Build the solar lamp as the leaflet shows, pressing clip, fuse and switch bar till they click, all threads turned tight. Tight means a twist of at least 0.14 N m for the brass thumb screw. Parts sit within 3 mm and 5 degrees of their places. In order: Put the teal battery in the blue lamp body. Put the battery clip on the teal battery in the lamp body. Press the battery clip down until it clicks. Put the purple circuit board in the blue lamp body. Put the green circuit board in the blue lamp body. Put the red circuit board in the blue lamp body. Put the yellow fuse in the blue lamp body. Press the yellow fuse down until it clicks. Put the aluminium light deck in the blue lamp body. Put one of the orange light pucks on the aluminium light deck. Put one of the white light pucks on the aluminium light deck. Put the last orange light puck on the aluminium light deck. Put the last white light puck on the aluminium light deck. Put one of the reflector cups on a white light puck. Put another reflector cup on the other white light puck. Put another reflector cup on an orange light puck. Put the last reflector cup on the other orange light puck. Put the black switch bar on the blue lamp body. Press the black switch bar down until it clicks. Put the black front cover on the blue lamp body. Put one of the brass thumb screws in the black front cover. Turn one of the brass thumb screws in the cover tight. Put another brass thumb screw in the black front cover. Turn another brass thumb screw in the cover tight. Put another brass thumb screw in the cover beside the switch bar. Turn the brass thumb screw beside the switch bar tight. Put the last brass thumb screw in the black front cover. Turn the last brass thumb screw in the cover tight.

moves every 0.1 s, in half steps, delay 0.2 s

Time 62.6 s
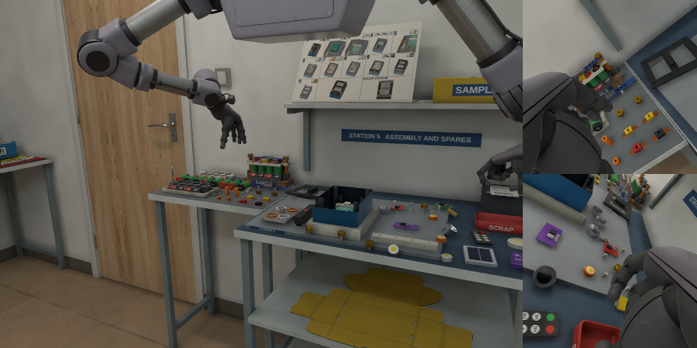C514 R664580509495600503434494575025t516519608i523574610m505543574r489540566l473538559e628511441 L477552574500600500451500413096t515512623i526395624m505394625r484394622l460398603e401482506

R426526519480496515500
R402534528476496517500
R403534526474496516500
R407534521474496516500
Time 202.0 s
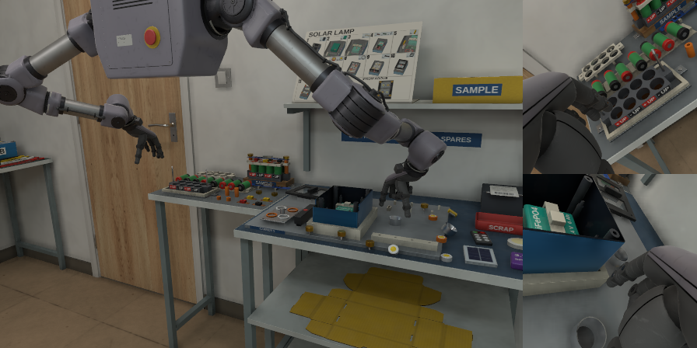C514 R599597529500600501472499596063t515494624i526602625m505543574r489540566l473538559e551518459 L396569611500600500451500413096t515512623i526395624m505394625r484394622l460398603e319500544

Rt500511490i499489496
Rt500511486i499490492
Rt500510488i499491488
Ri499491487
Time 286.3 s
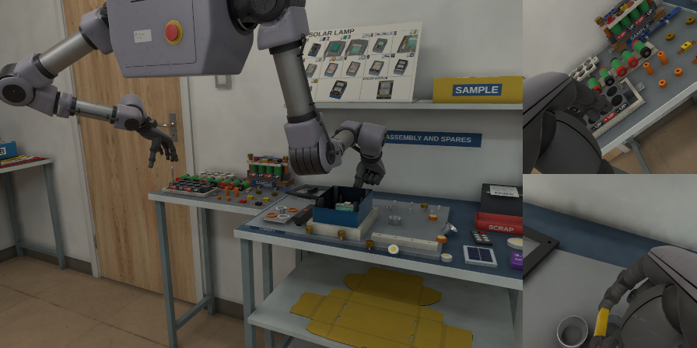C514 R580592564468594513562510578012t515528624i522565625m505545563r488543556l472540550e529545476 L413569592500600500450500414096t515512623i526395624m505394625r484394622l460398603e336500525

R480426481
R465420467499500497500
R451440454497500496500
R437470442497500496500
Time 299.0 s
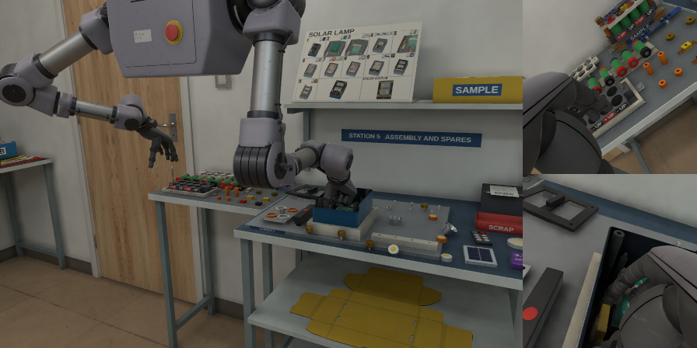C514 R551599535474595518563502578019t516523625i523570626m505544565r488542558l472539552e498543444 L413569592500600500450500414096t515512623i526395624m505394625r484394622l460398603e336500525

R499478502
R498476499
R498476499t501498500
hold
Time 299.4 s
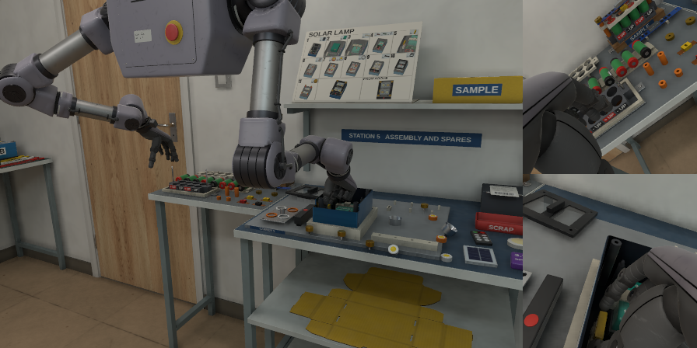C514 R551594535474595518563502578018t516524624i523570626m505544565r488542558l472539552e498543444 L413569592500600500450500414096t515512623i526395624m505394625r484394622l460398603e336500525

R498496499500502500500t499501500i500497500m500499509r500499508l501498507
R497500501498508499500t499504500i499494500
R497500501495516496500t499504500i499494500r500499507
R496500503495522496500t500504500i500493500m500501502
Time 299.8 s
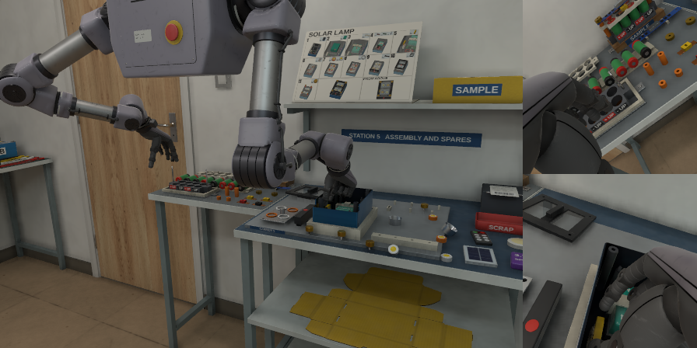C514 R551593535474595518564503577015t515525624i522568626m505543572r489540564l473537557e497543444 L413569592500600500450500414096t515512623i526395624m505394625r484394622l460398603e336500525

R497500501495522497500t500504500i500494500
Rt500504500
R500498500498504499500t500504500
Rt500502499i500496498
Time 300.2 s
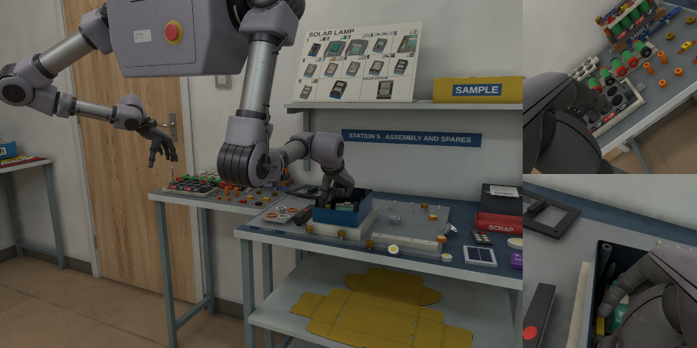C514 R550593535478596518574504568007t515530624i522560626m505544574r489540566l473537559e490543449 L413569592500600500450500414096t515512623i526395624m505394625r484394622l460398603e336500525

Rt500502500i500500499
Ri500501500
Rt500502501i500498501
Rt500504500
Rt500504499i500496499
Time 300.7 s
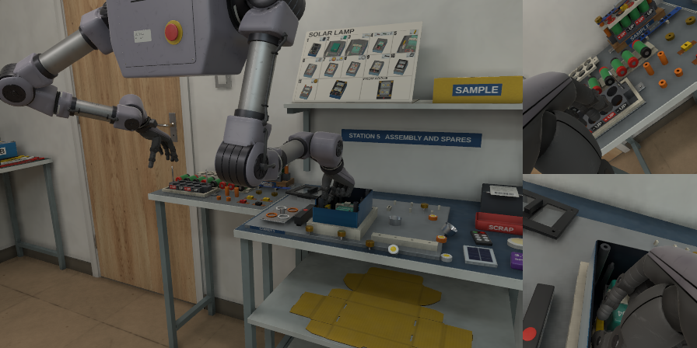C514 R550592535479596518574504567004t515533624i522559625m505544574r489540566l473537559e489543449 L413569592500600500450500414096t515512623i526395624m505394625r484394622l460398603e336500525

Rt501516495i499486494m500500498r500500498l500500498
Rt500501500i500499500m500500501r500500499l500500501
Rt500507497i499492497m500500499r500500499l500500499
Rt500498500i500500501m500500497r500500497l500500497
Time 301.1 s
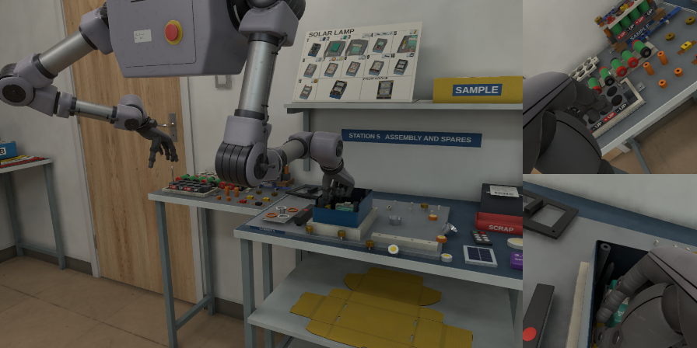C514 R550592535479596518574504567000t515541623i521551623m505544573r489540565l473537558e489543449 L413569592500600500450500414096t515512623i526395624m505394625r484394622l460398603e336500525

Rt500497501i500504501m500500501r500500501l500500501
Rt500497502m500500502
R500502500
R500506500
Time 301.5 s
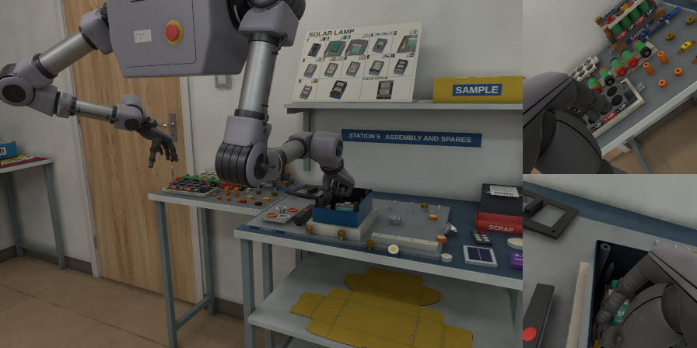C514 R550592535479596518574504567000t515538623i521553625m505544573r489540564l473537558e489543449 L413569592500600500450500414096t515512623i526395624m505394625r484394622l460398603e336500525

R500508500
R502508501
R500510500l500500499
R499514502
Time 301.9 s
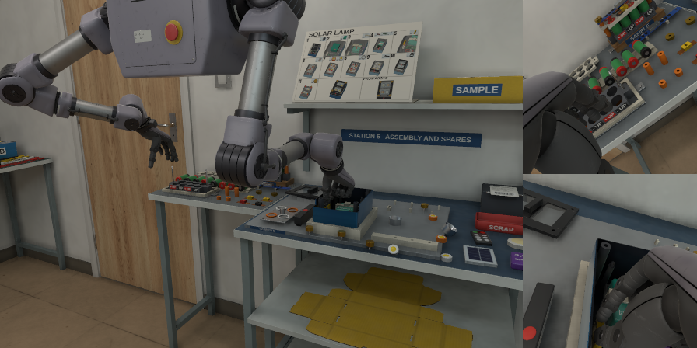C514 R550593535479596518574504567000t515537625i521555625m505544575r489540566l473537560e490543449 L413569592500600500450500414096t515512623i526395624m505394625r484394622l460398603e336500525

R497516501
R496518500t501502499i500502501
R496520500t501504499i500503502
R496522500i500504502
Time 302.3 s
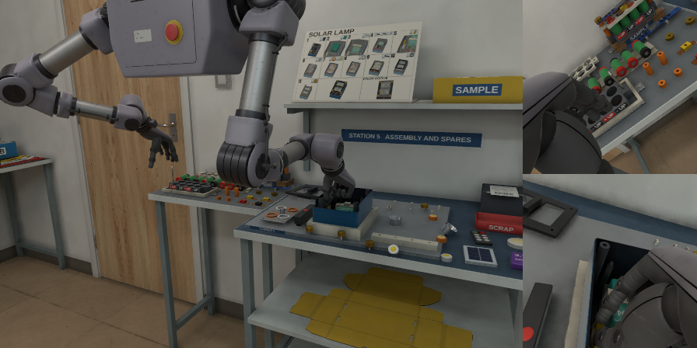C514 R551594535479596519574503567000t514535625i521553624m505544575r489540566l473537559e490543449 L413569592500600500450500414096t515512623i526395624m505394625r484394622l460398603e336500525

R494526499t501505499
R494522499i500503501
R495524497
R494528499
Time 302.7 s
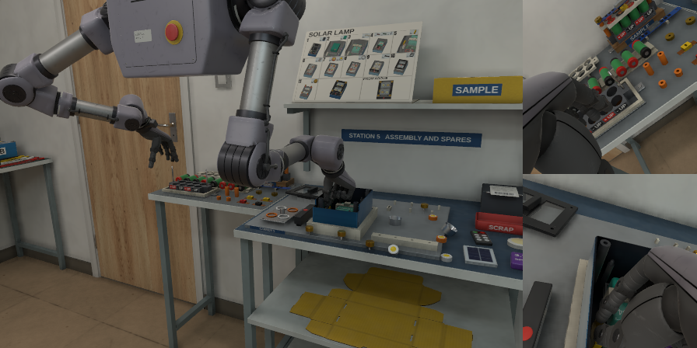C514 R551595536479596519574503567000t516539624i521555626m505544575r489540566l473537559e490543449 L413569592500600500450500414096t515512623i526395624m505394625r484394622l460398603e336500525

R492530498t499500500
R492534498i500504500
R497500501500500500500t499500500
hold
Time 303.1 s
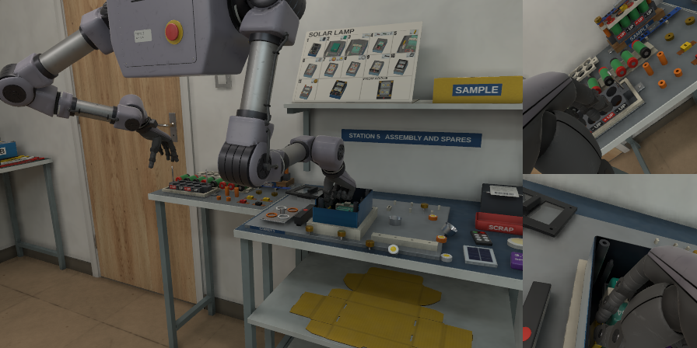C514 R551595536479596519574503567000t516538624i521555626m505544575r489540566l473537559e490543449 L413569592500600500450500414096t515512623i526395624m505394625r484394622l460398603e336500525

hold
Rt500499501i500498500
Ri500497500
Rt499499501
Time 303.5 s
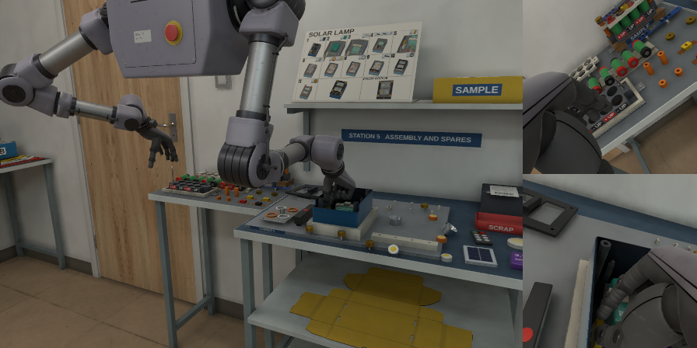C514 R551595536479596519574503567000t516538624i521559626m505544575r489540566l473537559e490543449 L413569592500600500450500414096t515512623i526395624m505394625r484394622l460398603e336500526

R498498499
R498490499t499498500
R500484500
R500488500t500499500
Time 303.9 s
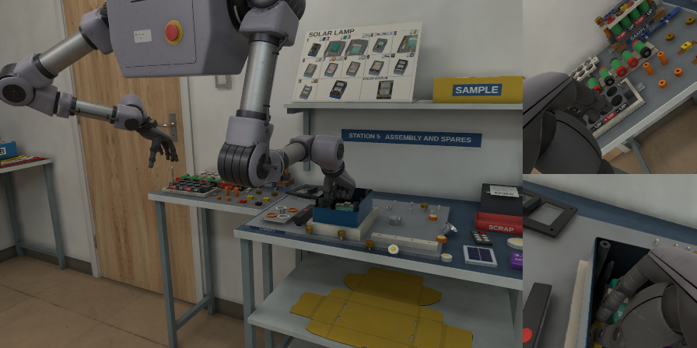C514 R551594536479596519574503567000t515538625i521556626m505544575r489540566l473537559e490543449 L413569592500600500450500414096t515512623i526395624m505394625r484394622l460398603e336500526

R500494500t500501500
Rt500501500
hold
R502494501
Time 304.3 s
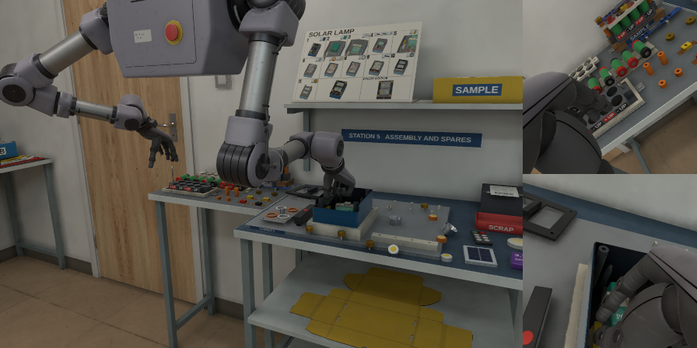C514 R551592536479596519574503567000t515537625i521556626m505544575r489540566l473537559e490543449 L413569592500600500450500414096t515512623i526395624m505394625r484394622l460398603e336500526

R502480501
R502466501
R500458500
R500462500
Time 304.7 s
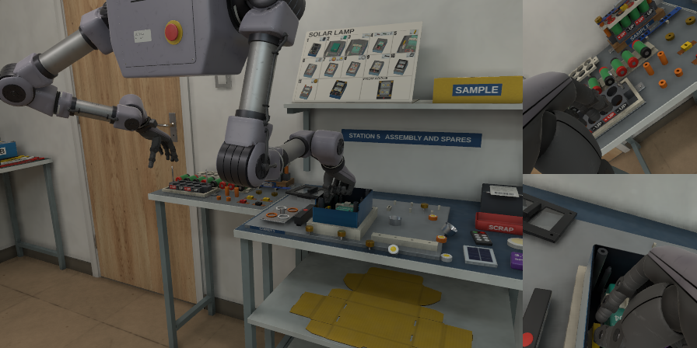C514 R551589536479596519574503567000t515537625i521556626m505544575r489540566l473537559e490543449 L413569592500600500450500414096t515512623i526395624m505394625r484394622l460398603e336500525

R500478500
hold
hold
hold
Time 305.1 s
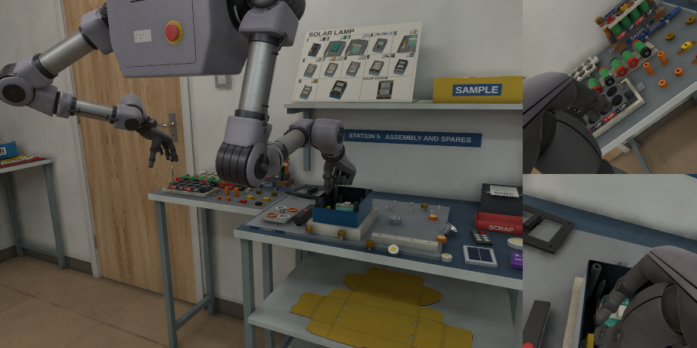C514 R551583536479596519574503567000t515537625i521556626m505544575r489540566l473537559e489543450 L413569592500600500450500414096t515512623i526395624m505394625r484394622l460398603e336500525

Rt500497501i500505501m500500502
Rt500484502i502520503m500503517
Rt500466502i503532503m500519539
Rt500457499i504539499m500551547
Rt500464496i503532495m500554534
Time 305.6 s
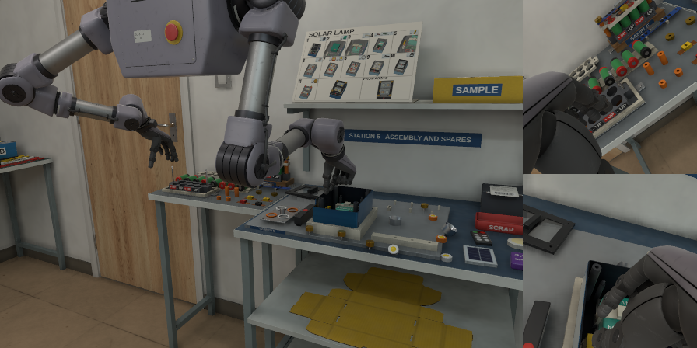C514 R551583536479596519574503567022t515523627i523574629m505546593r489540566l473537559e490543450 L413569592500600500450500414096t515512623i526395624m505394625r484394622l460398603e336500525

Rm500539514
Rm500522500
hold
Rt500501500i500502499m500502498
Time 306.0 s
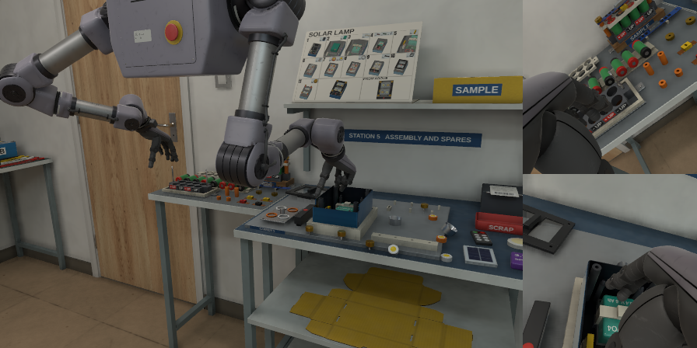C514 R551583536479596519574503567096t515488623i526601626m505600627r489540566l473537559e490543450 L413569592500600500450500414096t515512623i526395624m505394625r484394622l460398603e336500525

R500488500t500505502i500498500m500494500
R500476500t500508501i500495499m500490500
R502476501t500510501i499493499m500489500
Rt500512501m500489500
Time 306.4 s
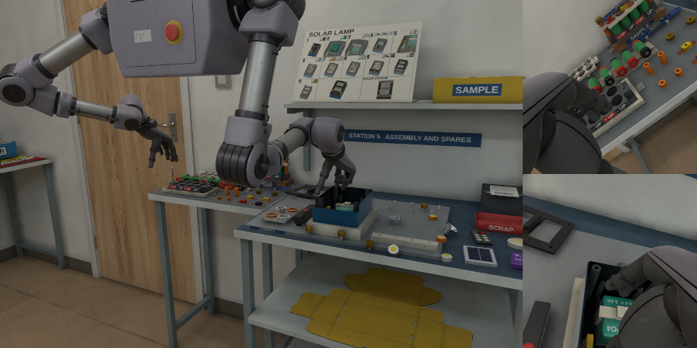C514 R551581536479596519574503567092t515491624i525598627m505599625r489540566l473537559e489543450 L413569592500600500450500414096t515512623i526395624m505394625r484394622l460398603e336500525

R500498500t500509500i499494499m500489500
Ri499493500m500489500
Rt500502498i499490500m500489500
Rt500505499i499489500m500489500
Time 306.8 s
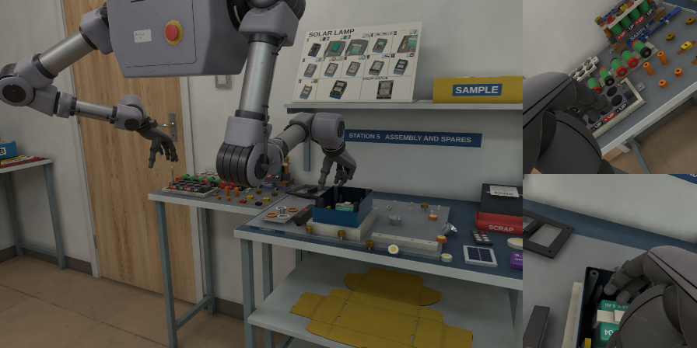C514 R551580536479596519574503567069t515504625i524589625m505586625r489540566l473537559e489543451 L413569592500600500450500414096t515512623i526395624m505394625r484394622l460398603e336500525

Rt500508500i499489500m500489500
Rt500510500i499489500m500495500 B500501500
Rt500511500i500495500m500496500 B501507500
Rt500511500i500495500m500498500 B502518500
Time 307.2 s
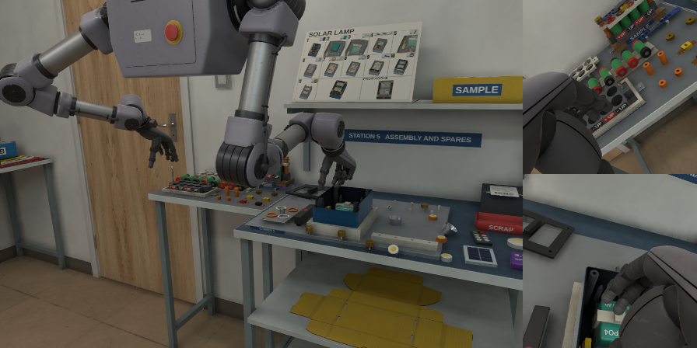C514 R551580536479596519574503567049t515511624i523576625m505573625r489540566l473537559e489543451 L413569592500600500450500414096t515512623i526395624m505394625r484394622l460398603e336500525

Rt500503500m500497500 B503530500
Rt501513498i499490498m500492498r500500498l500501499 B504543500
Rt500501500i500499500m500499500r500500501l500500501 B505552501
Rt500503500m500501500r500500501l500500501 B506560501
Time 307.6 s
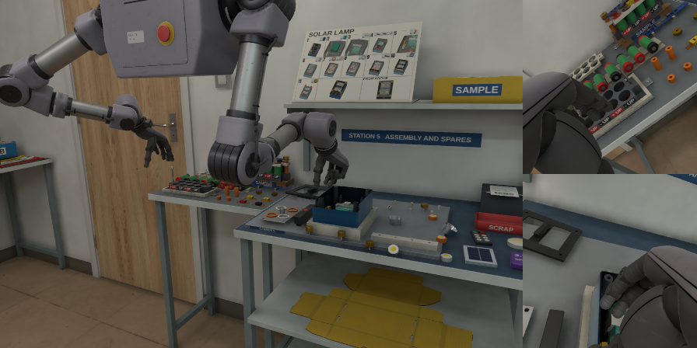C514 R543580542479596519574503567035t515520624i523570625m505569625r489540566l473538559e481543457 L405569599500600500450500414096t515512623i526395624m505394625r484394622l460398603e327500532

Rm500504501r500500501 B507565501
B508568500
B508569500
B507568500
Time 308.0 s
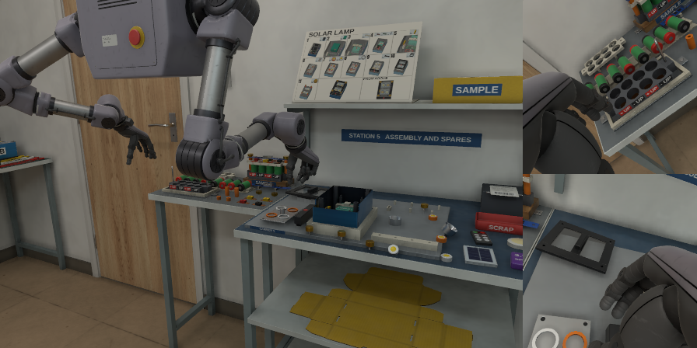C514 R521580558479596519574503568033t515523624i523570625m505570625r489540566l473538560e460543472 L383569614500600500450500413096t515512623i526395624m505394625r484394622l460398603e306500547

B506563501
B506555501
B505547500
B504537500
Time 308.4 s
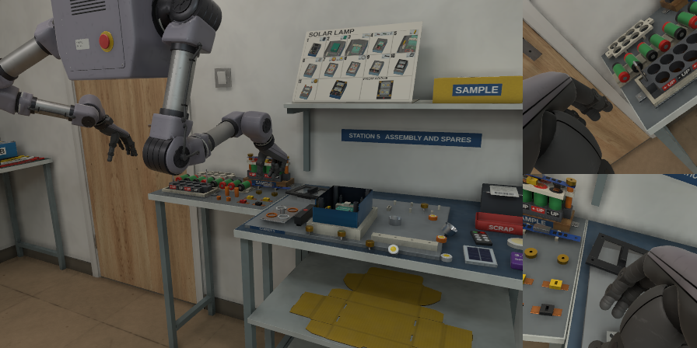C514 R500580574479596519574503568033t515523624i523571625m505571625r489540566l473538560e439543488 L361569630500600500450500413096t515512623i526395624m505394625r484394622l460398603e285500562

B502526500
B501512500
hold
hold
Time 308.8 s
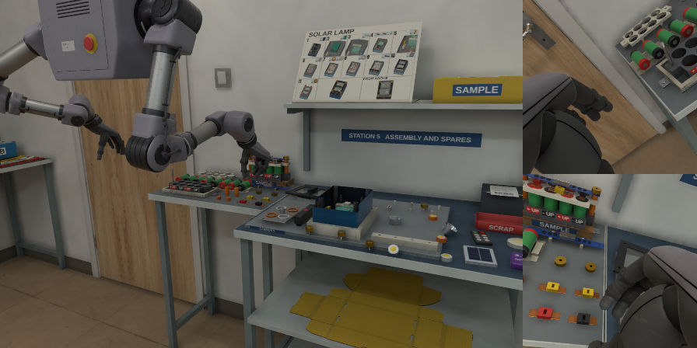C514 R490580581479596519574503568033t515523624i523571625m505571625r489540566l473538560e429543495 L352569637500600500450500413096t515512623i526395624m505394625r484394622l460398603e275499569

R512506488496516498500 B500501500
R518514477495530496500
R522518473494538495500
R527518468492540494500
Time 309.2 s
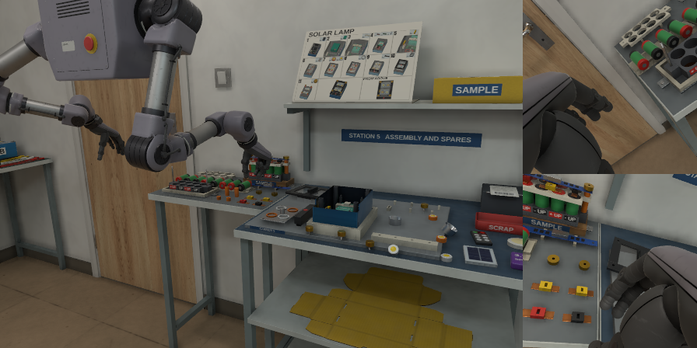C514 R493581578482596519580503560033t515523624i523571625m505571625r489540566l473538560e427543495 L352569636500600500450500413096t515512623i526395624m505394625r484394622l460398603e275500569

R528514469492540494500
R525516472491538496500
R525516472491538496500
R527516471491538496500
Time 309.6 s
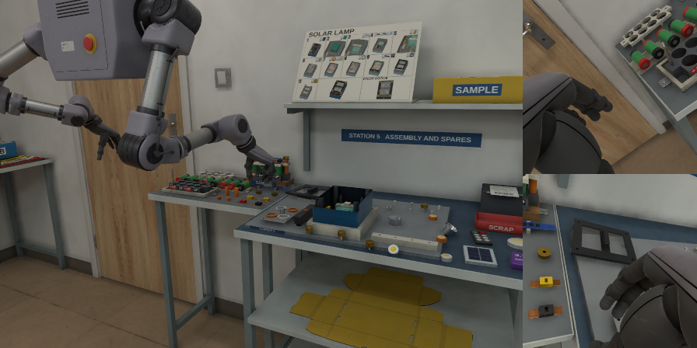C514 R498584572491598518593503535033t515523624i523571625m505571625r489540566l473538560e424542495 L352569636500600500450500413096t515512623i526395624m505394625r484394622l460398603e275500569

R527516471490538497500
R527516471490540497500
R527516473490540497500
R527516473489538499500
